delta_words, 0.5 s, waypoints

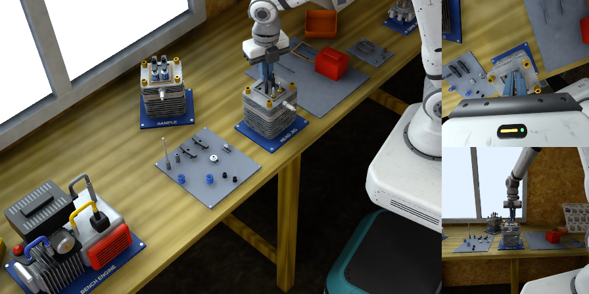R 55 1091 1238, 0 100 0, 91 0 41, 4. Base. Camera 1247, -4 74 67, 100 6 0

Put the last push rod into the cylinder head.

R down 1 tipaway 0 open 15 B500500500
